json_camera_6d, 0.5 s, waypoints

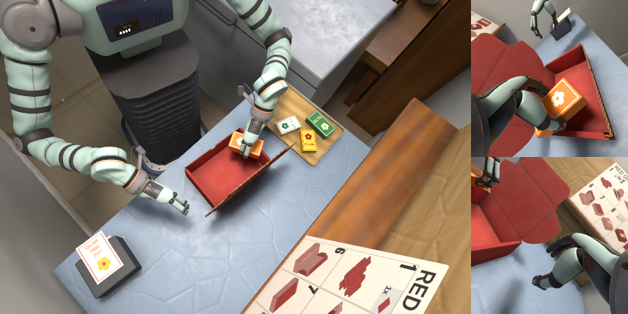R -161 127 761, 24 51 83, 85 30 -43, 51, tips 12 7 104, 18 72 105, 3 72 105. L 34 -39 867, -9 35 93, 30 -88 37, 50, tips 13 -8 105, 18 -70 105, 4 -71 105. Base. Camera 903, 9 -36 -93
{"right": {"position": [-0.161, 0.127, 0.761], "rotation": [0.465, -0.807, 0.363, 0.853, 0.297, -0.430], "gripper": 0.051, "thumb": [0.012, 0.007, 0.104], "index": [0.018, 0.072, 0.105], "middle": [0.003, 0.072, 0.105]}, "left": {"position": [0.034, -0.039, 0.867], "rotation": [-0.949, -0.314, 0.026, 0.302, -0.881, 0.365], "gripper": 0.050, "thumb": [0.013, -0.008, 0.105], "index": [0.018, -0.070, 0.105], "middle": [0.004, -0.071, 0.105]}, "base": [0.000, 0.000, 0.000]}

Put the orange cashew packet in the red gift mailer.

{"right": {"position": [-0.162, 0.127, 0.761], "rotation": [0.464, -0.808, 0.363, 0.853, 0.296, -0.430], "gripper": 0.052, "thumb": [0.012, 0.007, 0.104], "index": [0.018, 0.072, 0.105], "middle": [0.003, 0.072, 0.105]}, "left": {"position": [-0.045, 0.045, 0.836], "rotation": [-0.652, -0.726, 0.219, 0.753, -0.585, 0.300], "gripper": 0.035, "thumb": [0.014, -0.023, 0.103], "index": [0.018, -0.061, 0.105], "middle": [0.004, -0.067, 0.105]}, "base": [0.000, 0.000, 0.000]}
